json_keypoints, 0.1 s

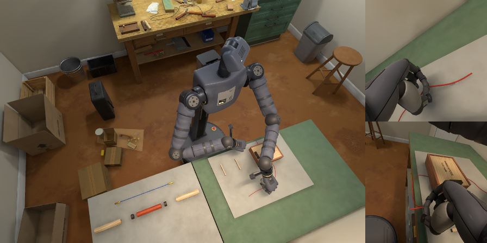R 340 15 905, -28 20 -94, 58 81 0, 0, tips 17 42 107, 19 51 108, 6 45 63, -10 43 56, -22 42 51. L 661 -9 887, 1 0 -100, -100 -6 -1, 0, tips 17 -39 107, 20 -49 108, 6 -45 63, -10 -41 57, -22 -41 51. Base. Camera 647 -580 2170, -44 23 -87, 47 88 0
{"right": {"points": [373.3, -9.6, 1017.5, 334.0, 6.5, 904.9, 345.6, 22.8, 904.9], "thumb": [17.3, 41.5, 107.4], "index": [19.5, 50.7, 107.7], "middle": [6.4, 44.9, 62.5], "ring": [-9.9, 43.3, 55.6], "little": [-21.9, 41.9, 51.0]}, "left": {"points": [659.8, -9.2, 1007.1, 651.3, -9.4, 887.0, 671.2, -8.1, 887.2], "thumb": [17.4, -38.9, 106.9], "index": [19.5, -49.1, 107.8], "middle": [6.5, -44.5, 63.2], "ring": [-9.7, -41.4, 56.6], "little": [-21.8, -41.2, 51.4]}, "base": [0.0, 0.0, 0.000]}

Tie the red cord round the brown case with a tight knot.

{"right": {"points": [372.7, -9.1, 1017.6, 333.4, 6.8, 904.8, 345.1, 23.3, 904.9], "thumb": [21.3, 62.7, 91.2], "index": [23.3, 33.1, 93.5], "middle": [6.4, 44.7, 63.2], "ring": [-10.0, 43.6, 55.4], "little": [-21.5, 41.9, 51.0]}, "left": {"points": [649.2, 20.8, 1033.4, 643.8, 22.8, 913.1, 663.7, 21.3, 913.8], "thumb": [20.5, -59.6, 92.2], "index": [24.5, -30.1, 91.6], "middle": [6.5, -44.6, 63.1], "ring": [-10.7, -42.9, 55.6], "little": [-21.3, -40.8, 51.4]}, "base": [-0.1, 0.0, 0.000]}
